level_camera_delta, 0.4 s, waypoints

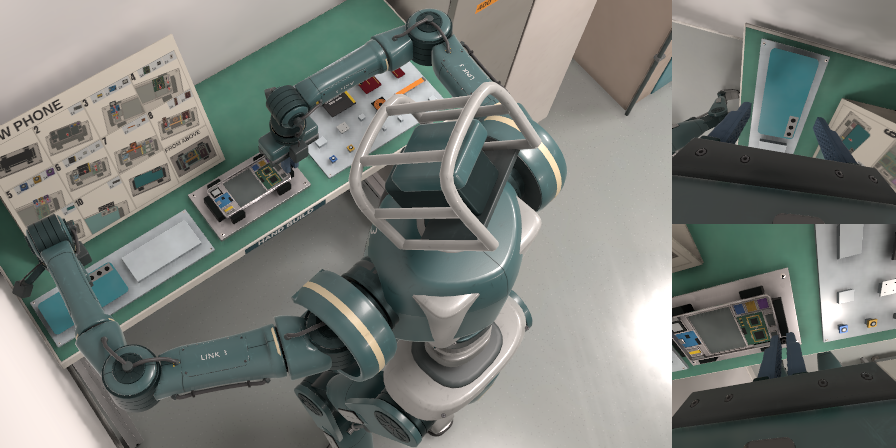R -33 1668 954, 2 100 0, 80 -1 60, 9. L -423 1648 678, 0 100 0, -59 0 80, 88. Base. Camera 1725, 3 90 44, 100 -4 0

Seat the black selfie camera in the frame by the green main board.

R487512492500500501497 L500500500
